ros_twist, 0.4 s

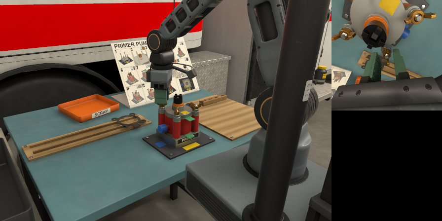R 432 126 145, 1 0 -100, -76 65 0, 27. Base. Camera -316 539 466, 80 -46 -39, -49 -87 1

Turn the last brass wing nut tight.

twist: {linear: {x: 0.000, y: 0.000, z: 0.028}, angular: {x: 0.00, y: 0.00, z: 0.00}}
gripper: {position: 0.030}
cmd_vel: {linear: {x: 0.000, y: 0.000}, angular: {z: 0.000}}
